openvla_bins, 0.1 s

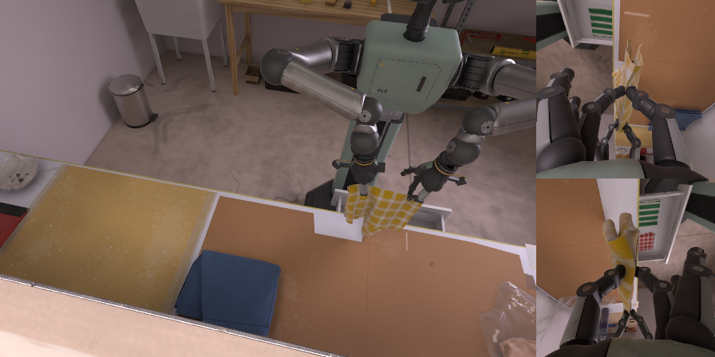R 312 35 1080, 22 60 77, 22 -80 56, 0, tips 0 -7 146, 23 89 140, 0 9 148, -23 78 145. L 451 50 1048, -21 53 82, -21 80 -57, 0, tips 0 9 146, 23 -77 145, 0 -6 148, -23 -78 145. Base. Camera 1979, 1 -61 -79

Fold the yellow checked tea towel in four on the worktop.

129 128 128 128 128 128 1 128 128 128 128 128 128 128 128 128 128 128 128 129 128 128 128 128 128 0 128 128 128 128 128 128 128 128 128 128 128 128 117 139 128
